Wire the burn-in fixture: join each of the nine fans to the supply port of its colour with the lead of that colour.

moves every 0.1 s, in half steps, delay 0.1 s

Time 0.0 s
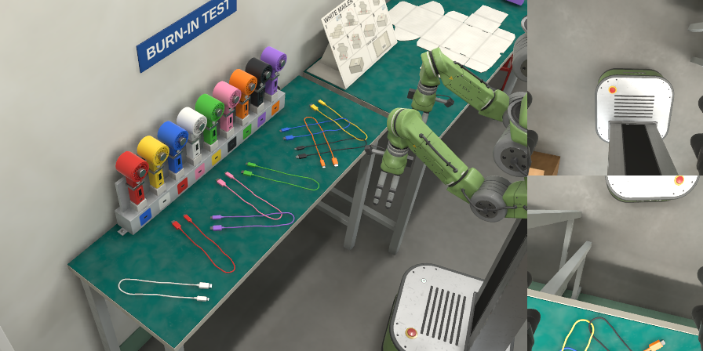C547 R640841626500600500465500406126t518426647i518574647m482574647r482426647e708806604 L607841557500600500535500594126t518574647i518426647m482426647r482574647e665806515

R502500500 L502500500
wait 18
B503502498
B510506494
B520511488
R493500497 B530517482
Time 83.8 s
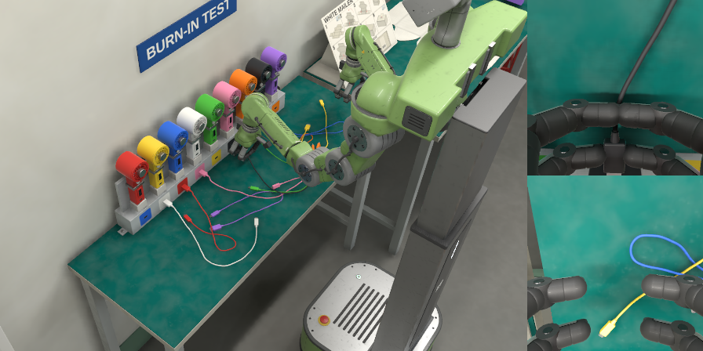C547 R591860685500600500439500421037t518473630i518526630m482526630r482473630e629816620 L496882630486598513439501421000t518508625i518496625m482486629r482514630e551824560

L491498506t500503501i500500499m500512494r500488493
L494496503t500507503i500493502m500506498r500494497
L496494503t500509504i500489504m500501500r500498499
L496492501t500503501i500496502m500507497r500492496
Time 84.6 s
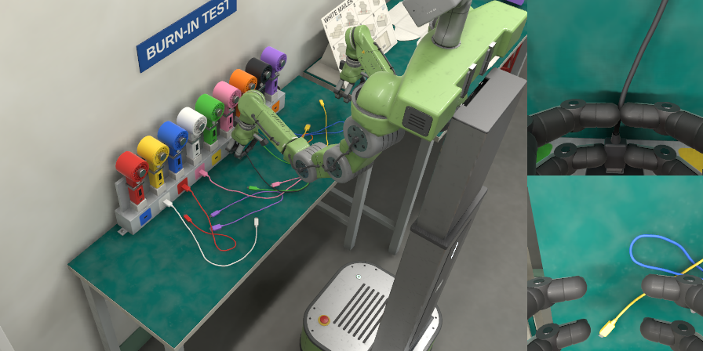C547 R591860685500600500439500421037t518473630i518526630m482526630r482473630e629816620 L494881631486598513439502421000t518510626i518495624m482487629r482515630e550823562

L489492508503500504500
L487492509t500482489i500524483r500465473
L487494509503500504500t500481487i500526480m500534473r500464471
L486494511503500504500t500481485i500526478m500535471r500463470
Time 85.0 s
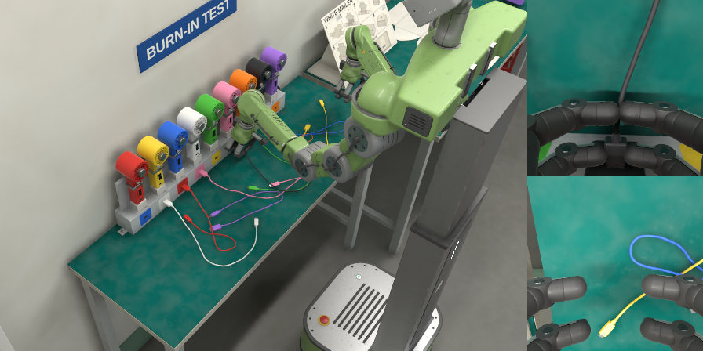C547 R592860685500600500439500421037t518473630i518526630m482526630r482473630e629816620 L493881632485598513439502421000t519509629i518495627m482487630r482515631e549822562

L484496511503502506500t500480484i500527477
L482496514
L478496514503500504500
L477496517503500504500m500535471r500462469
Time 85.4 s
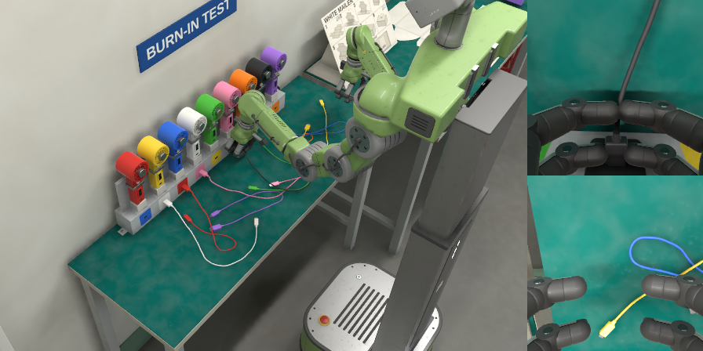C547 R592859684500600500439500421037t518473630i518526630m482526630r482473630e629816620 L493881632483598515439501421000t519509629i518495628m482487630r482515631e549822563

L476496515503502504500
L478496514
Li500527476
hold
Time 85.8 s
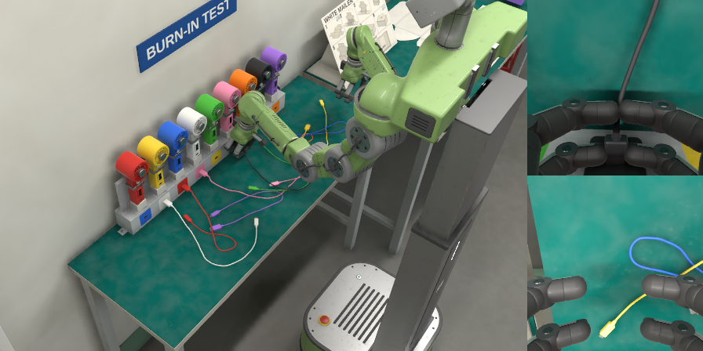C547 R592859684499600500439500421037t518473630i518526630m482526630r482473630e629816620 L492881633482597516439502421000t519509629i518495628m482487630r482515631e549822562

hold
hold
R469502490500502500500 L484496511r500464471
R442502475500510500500 L491494506t500485488i500522482m500530478r500467476
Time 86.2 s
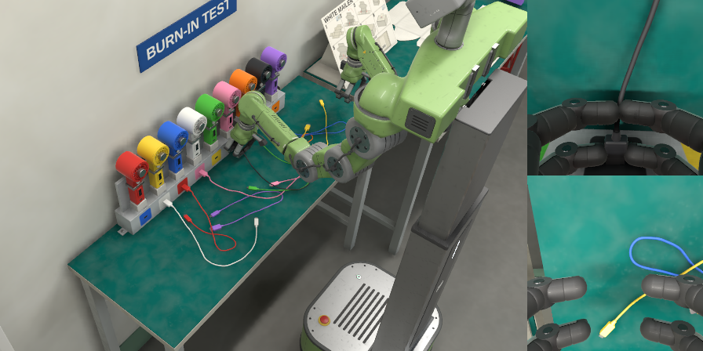C547 R592859684499600500438500421037t518473630i518526630m482526630r482473630e628816620 L492881633482597516439502421000t519509629i518495628m482487630r482515631e549823562

R426502464500534498500 L494494503t500499496i500503495m500512492r500486490
R421502458498558498500 L498494500500500500500t500514501i500483502m500491499r500507498
R425502460498570498500 L500492500t499518502i500477503m500486500r500513499
R433504462498574500500 Lt499518503i500475504m500484501r500515500
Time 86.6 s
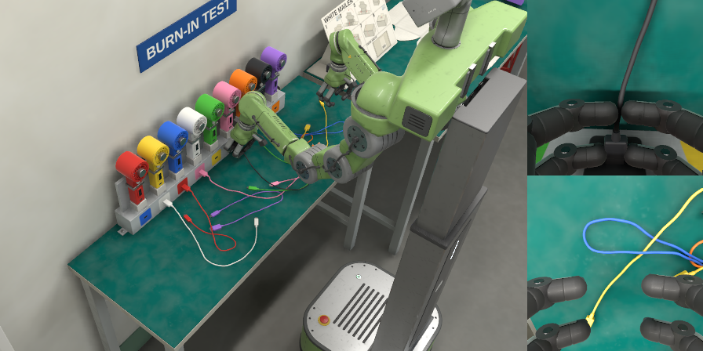C547 R574860676501600499414501448037t518473630i518526630m482526630r482473630e622818621 L492881633481597516439502421020t519520630i518484629m482482630r482519630e550823561

R442510462498576500500 L504494497t500508501i500488502m500489501r500510501
R444518462498576502500 L503494495m500496500r500503500
R444530462498576502500 L505488495t500499500i500501500
R446540464498572502500 L511480492i500501500m500501500r500499500
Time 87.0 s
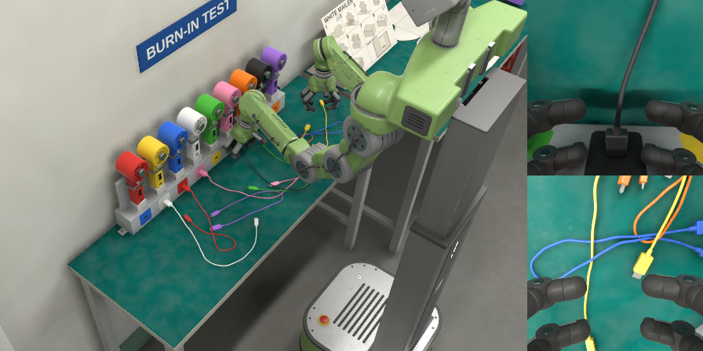C547 R561865669500600498400500501037t518473630i518526630m482526630r482473630e617823621 L492879633482597516439501421040t519528631i518472631m482472630r482528630e551823561

R453544468498558500500 L523468481
R465542476498538502500 L541460468
R483526485500520502500 L565460447
L579466425497500496500
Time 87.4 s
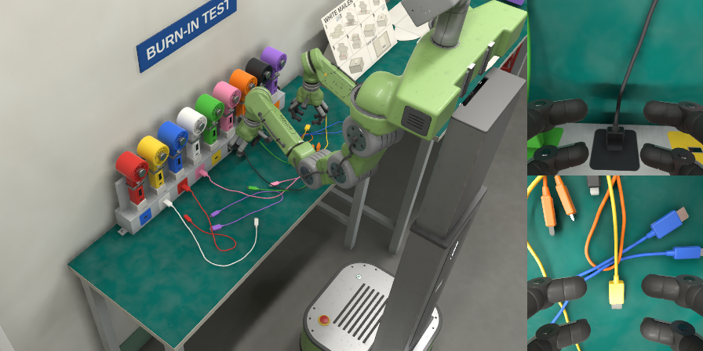C547 R553873664499600497405500531037t518473630i518526630m482526630r482473630e614827621 L498873628481597517439502421038t518527631i518473631m482473630r482527630e554825557

L564472402495500495500
L535476385493500493500
L497482378492500489500
L470484377489500488500
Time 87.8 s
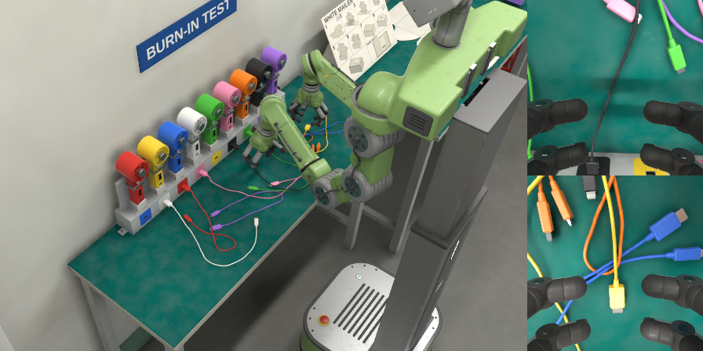C547 R553873663499600497405500532037t518473630i518526630m482526630r482473630e614828620 L508867604486598513439502421038t518527631i518473631m482473630r482527630e565831540

L458484378489500488500
L456484378490500490500
L455486376488500490500
L455484376488500490500
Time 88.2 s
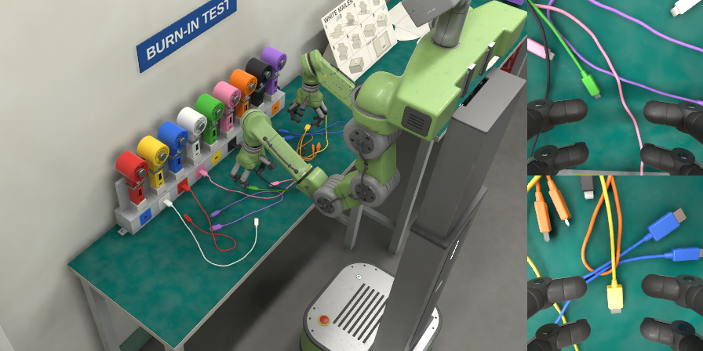C547 R553873664499600497405500532037t518473630i518526630m482526630r482473630e614828621 L500864581492599508438502421038t518527631i518473631m482473630r482527630e564829535

L455484376490500492500
L456486380490500492500
L464488399
L475490423495498497500
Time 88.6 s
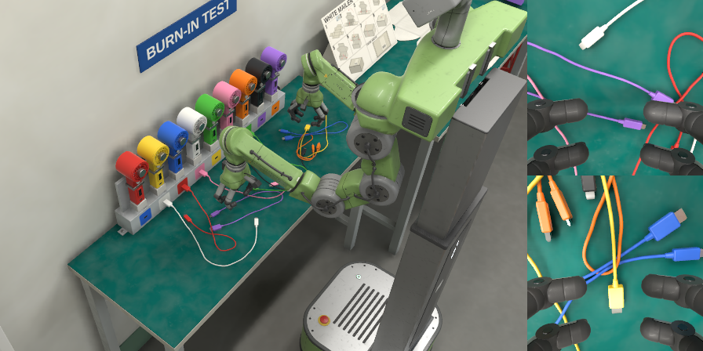C547 R553873663499600497405500532037t518473630i518526630m482526630r482473630e614828621 L490861554499600502438501421038t518527631i518473631m482473630r482527630e560823530

L487494456
R502498500
hold
L502498500498500500500
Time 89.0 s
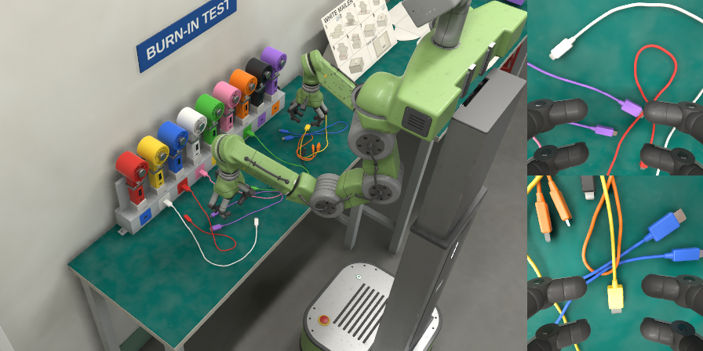C547 R553873663499600497405500532037t518473630i518526630m482526630r482473630e614828621 L488860549500600501439501421038t518527631i518473631m482473630r482527630e559822529

hold
hold
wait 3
L504500499
hold
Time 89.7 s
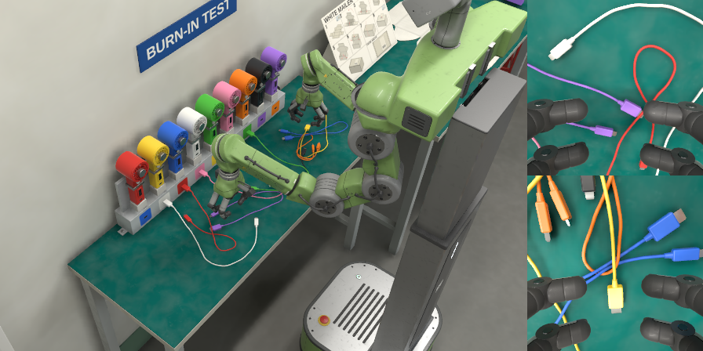C547 R553873663499600497405500532037t518473630i518526630m482526630r482473630e614828621 L488860549500600500439500421038t518527631i518473631m482473630r482527630e559822529

hold
hold
R502520498493500503500t500506500i500495500m500495500r500505500
R501540496485498505500
R501548496485498505500
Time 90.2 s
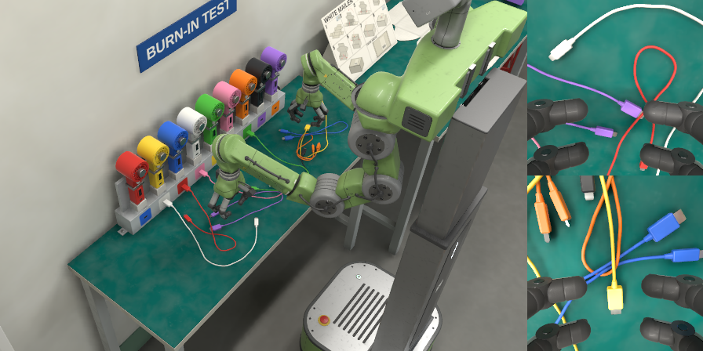C547 R553874663498600495405500532035t518474630i518526630m482526630r482474630e614828621 L488860549500600500439500421038t518527631i518473631m482473630r482527630e559822529

R501546496489498504500t500499500r500501500
R503540495t500502499i500495498m500495498r500505498
R502528498t500502500i500496500m500496500r500504500
R502516498t500503501r500504501
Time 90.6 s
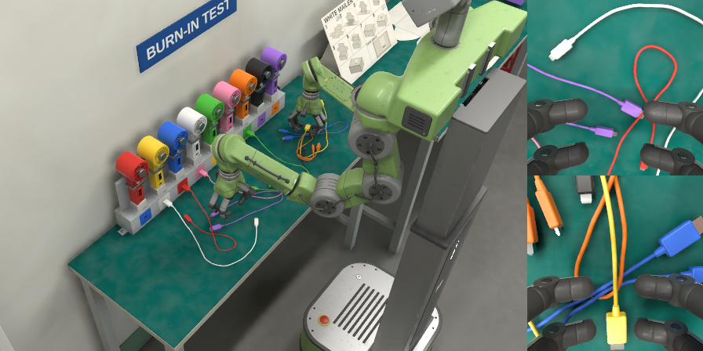C547 R553885662496599486405500531025t518479630i518520630m482520630r482479629e615830622 L488860549500600500439500421038t518527631i518473631m482473630r482527630e559822529

R502510498t500499501i500500501m500500501r500500501
R502504500t500502499i500496498m500496498r500504498
Rt500499500i500499500m500499500r500501500
Rt500503498i500495498m500495498r500505498
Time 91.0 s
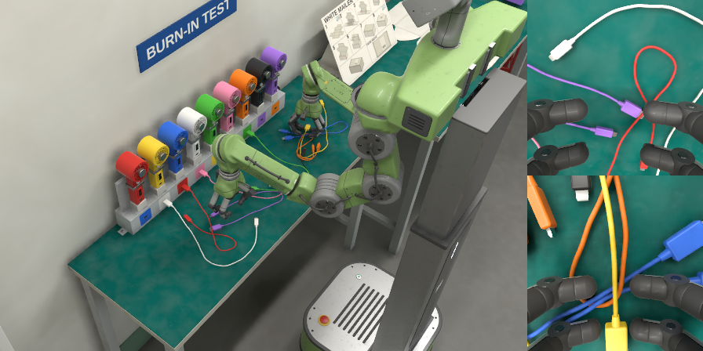C547 R553887662496599487405500530022t518480630i518518630m482518630r482482630e615830622 L488860549500600500439500421038t518527631i518473631m482473630r482527630e559822529

Rt500502500i500500501m500499501r500500501
Rt500505501i500498501m500498501r500503501
Rm500502501r500499501
Rt500501500i500497499m500497499r500503499
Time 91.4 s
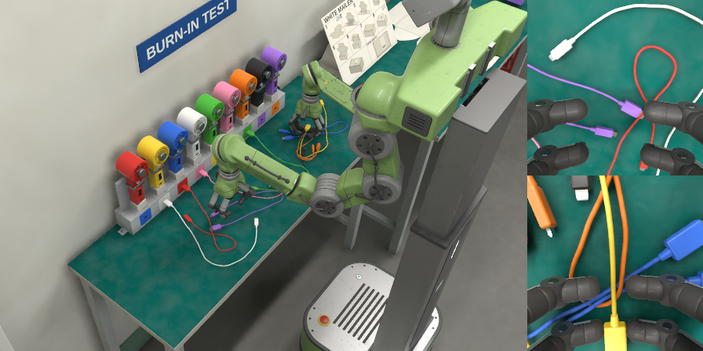C547 R553887662496599487405500531016t518483630i518515630m482515630r482484630e615831622 L488860549500600500439500421038t518527631i518473631m482473630r482527630e559822529

Rt500504497i500492496m500491496r500508496
Rt500506496i500489494m500487494r500513494
Rt500506497
Rt500504499i500494498m500488495r500512495
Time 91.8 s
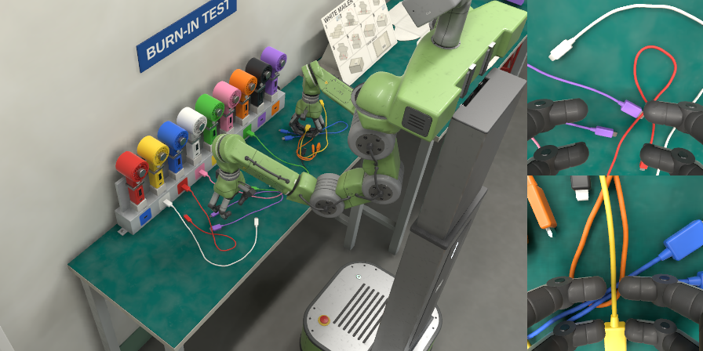C547 R553887662496599487405500531001t518489628i518507626m482513629r482486630e615831622 L488860549500600500439500421038t518527631i518473631m482473630r482527630e559822529

R501498504t500496503i500508505m500500501r500501501
R498498511
R495498517m500500501r500501501
R492498522i500504502r500502500
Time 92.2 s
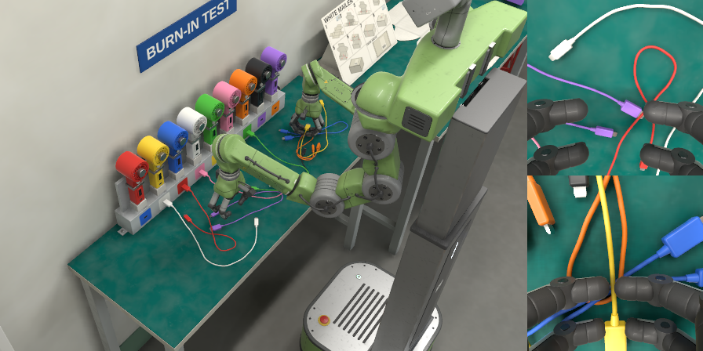C547 R553887663496599487405500531006t518488629i518510629m482515631r482485631e615830622 L488860549500600500439500421038t518527631i518473631m482473630r482527630e559822529

R493498526
R491498528r500503499
R494500522t500495500i500506500m500504499r500497499
R498500511m500505499r500496499
